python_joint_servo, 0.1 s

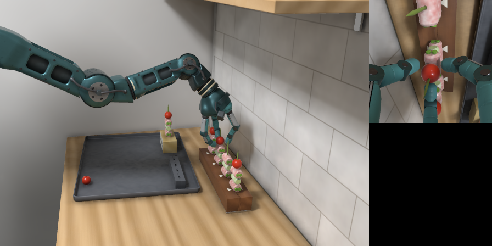R joints -9 52 54 -29 -68 -128, 723 60 130, 19 6 -98, -78 62 -11, 35, tips 0 -25 152, 22 13 153, -22 13 152. Torso joints 722. Base. Camera 355 -980 587, 22 91 -35, 97 -24 1
arm.servo_j([-0.163, 0.901, 0.941, -0.506, -1.182, -2.226])
arm.gripper.move(0.035)
arm.move_thumb(0.000, -0.025, 0.152)
arm.move_index(0.022, 0.013, 0.153)
arm.move_middle(-0.022, 0.013, 0.152)
torso.move(0.722)
base.move(0.000, 0.000, 0.000)

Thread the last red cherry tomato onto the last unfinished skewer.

arm.servo_j([-0.163, 0.908, 0.972, -0.498, -1.215, -2.245])
arm.gripper.move(0.037)
arm.move_thumb(0.000, -0.027, 0.152)
arm.move_index(0.024, 0.013, 0.153)
arm.move_middle(-0.023, 0.013, 0.152)
